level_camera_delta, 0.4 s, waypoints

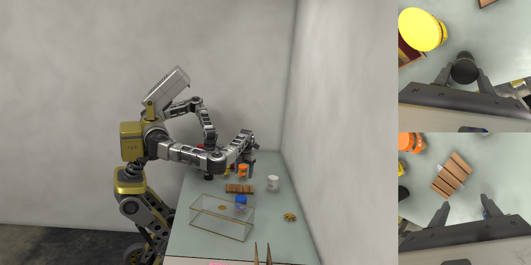R 243 805 1555, 1 100 0, 77 0 -64, 72. L 73 869 1742, 0 100 0, -63 0 -78, 55. Base. Camera 938, 1 35 94, 100 -2 0

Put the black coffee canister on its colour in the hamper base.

R500500500500500500500 L516476526500484500490 B500500500
